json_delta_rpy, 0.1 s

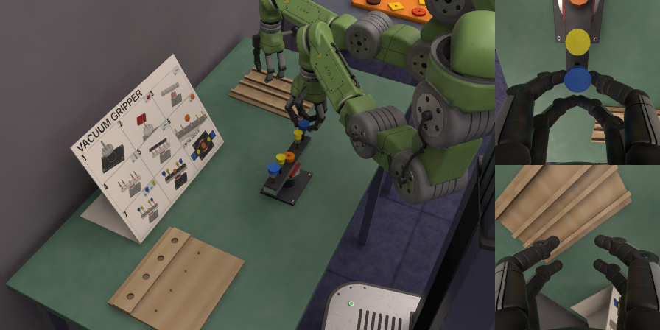R 526 -409 130, 0 0 -100, -61 79 0, 43, tips 18 -30 146, 18 29 146, -18 30 146, -18 -29 146. L 371 -200 143, 0 0 -100, 98 -21 0, 21, tips 18 18 146, 18 -19 145, -18 -5 145, -18 5 145. Base. Camera 227 949 1130, 18 -68 -71, -97 -26 0

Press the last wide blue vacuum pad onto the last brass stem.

{"right": {"position": {"x": 0.4, "y": -0.2, "z": -0.4}}, "left": {"position": {"x": 0.0, "y": 0.1, "z": 1.8}, "grip": 0.05}}
